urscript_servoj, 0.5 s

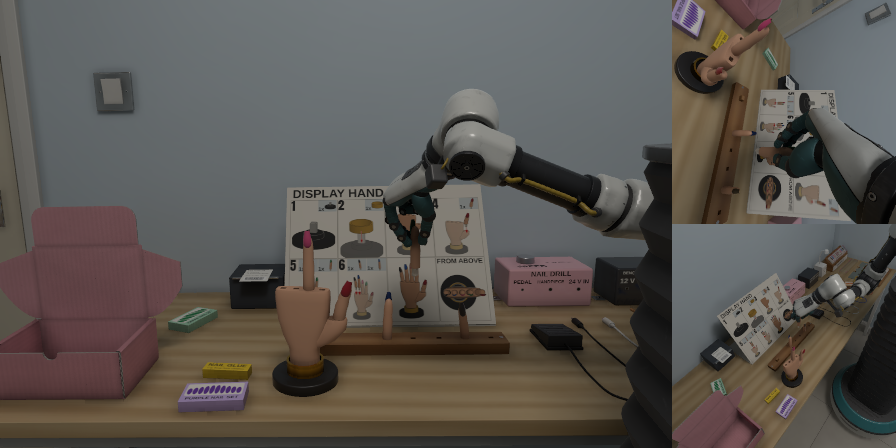R joints -6 17 120 -19 -87 15, 359 -397 212, -15 -40 -90, 93 -36 0, 8, tips 15 34 125, 24 56 126, 6 59 125, -10 40 64, -21 39 57. Torso joints 459. Base. Camera 362 423 387, 15 -97 -18, -99 -15 -2
servoj([-0.1123, 0.2901, 2.0923, -0.3354, -1.5183, 0.2573])
rq_move(234)
set_thumb([0.015, 0.034, 0.125])
set_index([0.024, 0.056, 0.126])
set_middle([0.006, 0.059, 0.125])
set_ring([-0.010, 0.040, 0.064])
set_little([-0.021, 0.039, 0.057])
set_torso([0.459])
set_base([0.000, 0.000, 0.0000])

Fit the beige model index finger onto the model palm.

servoj([-0.1729, 0.5490, 2.2485, 0.1478, -1.3532, -0.0449])
rq_move(255)
set_thumb([0.015, 0.037, 0.124])
set_index([0.023, 0.054, 0.125])
set_middle([0.006, 0.057, 0.125])
